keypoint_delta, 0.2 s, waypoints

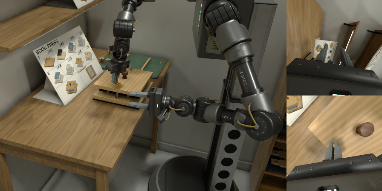R -100 729 1354, -16 97 16, 71 0 70, 4. L -5 656 1064, -97 5 23, -5 -100 -1, 40. Base. Camera 854, 3 51 86, 100 -6 0

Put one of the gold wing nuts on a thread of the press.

R500502500503500505498500498 L500500500 B500500500
